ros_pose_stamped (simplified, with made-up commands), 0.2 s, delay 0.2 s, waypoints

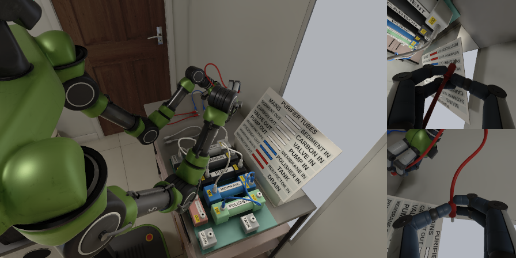R 658 172 1240, 68 72 -13, 2 17 99, 3, tips 0 -9 124, 12 11 130, -12 12 132. L 688 257 1066, 34 -67 -65, 77 60 -21, 0, tips 0 6 126, 12 -15 132, -12 2 126. Base. Camera 199 -462 1757, 28 66 -70, 92 -39 1
right_pose: {position: {x: 0.6583, y: 0.1717, z: 1.2397}, orientation: {x: 0.243, y: 0.712, z: 0.599, w: 0.276}}
right_gripper: {position: 0.0032}
right_thumb: {thumb_x: 0.0000, thumb_y: -0.0088, thumb_z: 0.1240}
right_index: {index_x: 0.0115, index_y: 0.0108, index_z: 0.1301}
right_middle: {middle_x: -0.0115, middle_y: 0.0122, middle_z: 0.1317}
left_pose: {position: {x: 0.6885, y: 0.2568, z: 1.0663}, orientation: {x: 0.360, y: 0.835, z: -0.266, w: 0.319}}
left_gripper: {position: 0.0000}
left_thumb: {thumb_x: 0.0000, thumb_y: 0.0063, thumb_z: 0.1262}
left_index: {index_x: 0.0115, index_y: -0.0151, index_z: 0.1318}
left_middle: {middle_x: -0.0115, middle_y: 0.0020, middle_z: 0.1256}
base: {forward: 0.0000, left: 0.0000, turn_left: 0.000}

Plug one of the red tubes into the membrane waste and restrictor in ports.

right_pose: {position: {x: 0.5917, y: 0.0730, z: 1.2203}, orientation: {x: 0.350, y: 0.640, z: 0.660, w: 0.180}}
right_gripper: {position: 0.0000}
right_thumb: {thumb_x: 0.0000, thumb_y: 0.0093, thumb_z: 0.1100}
right_index: {index_x: 0.0115, index_y: -0.0082, index_z: 0.1172}
right_middle: {middle_x: -0.0115, middle_y: -0.0093, middle_z: 0.1162}
left_pose: {position: {x: 0.6624, y: 0.1589, z: 1.1391}, orientation: {x: 0.410, y: 0.821, z: -0.202, w: 0.343}}
left_thumb: {thumb_x: 0.0000, thumb_y: -0.0130, thumb_z: 0.1096}
left_index: {index_x: 0.0115, index_y: 0.0084, index_z: 0.1175}
left_middle: {middle_x: -0.0115, middle_y: 0.0113, middle_z: 0.1186}
base: {forward: -0.0002, left: -0.0005, turn_left: 0.000}
